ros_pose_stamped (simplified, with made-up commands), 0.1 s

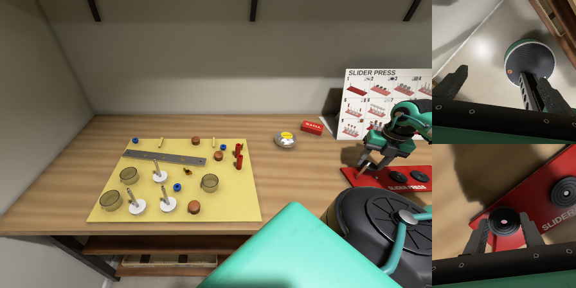R 129 -741 57, 1 0 -100, -89 -45 -1, 49. L 349 351 329, 0 0 -100, 0 -100 0, 110. Base. Head -37 42. Camera 117 -52 528, 60 -45 -66, -61 -80 0
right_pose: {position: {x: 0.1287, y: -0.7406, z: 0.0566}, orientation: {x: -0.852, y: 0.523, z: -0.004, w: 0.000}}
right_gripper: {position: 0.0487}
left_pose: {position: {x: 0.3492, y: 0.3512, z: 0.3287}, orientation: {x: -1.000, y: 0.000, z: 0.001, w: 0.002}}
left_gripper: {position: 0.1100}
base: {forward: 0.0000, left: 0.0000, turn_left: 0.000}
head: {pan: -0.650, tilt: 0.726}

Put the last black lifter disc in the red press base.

right_pose: {position: {x: 0.1225, y: -0.7435, z: 0.0487}, orientation: {x: -0.854, y: 0.520, z: -0.003, w: -0.004}}
right_gripper: {position: 0.0375}
left_pose: {position: {x: 0.3494, y: 0.3512, z: 0.3287}, orientation: {x: -1.000, y: 0.000, z: 0.001, w: 0.002}}
base: {forward: 0.0001, left: 0.0002, turn_left: 0.000}
head: {pan: -0.647, tilt: 0.726}
